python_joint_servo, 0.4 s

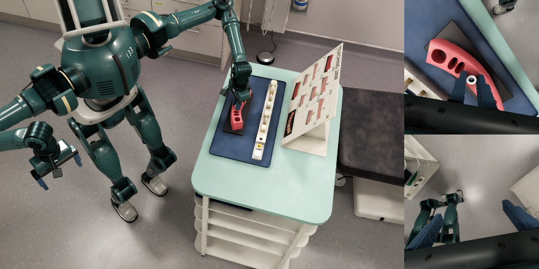R joints 152 86 -126 127 -70 109 -137, 297 -358 1112, 0 0 -100, 0 -100 0, 110. L joints 105 80 -122 113 -94 73 101, 370 390 902, -1 -1 -100, -93 37 0, 19. Torso joints 416. Base. Camera 1002 -447 2122, -41 41 -81, 69 72 1
right.servo_j([2.655, 1.502, -2.190, 2.219, -1.229, 1.896, -2.390])
right.gripper.move(0.110)
left.servo_j([1.833, 1.398, -2.131, 1.973, -1.637, 1.276, 1.762])
left.gripper.move(0.019)
torso.move(0.416)
base.move(0.000, 0.000, 0.000)

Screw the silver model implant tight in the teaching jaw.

right.servo_j([2.656, 1.502, -2.191, 2.220, -1.229, 1.896, -2.390])
left.servo_j([1.829, 1.400, -2.127, 1.976, -1.640, 1.276, 1.660])
left.gripper.move(0.000)
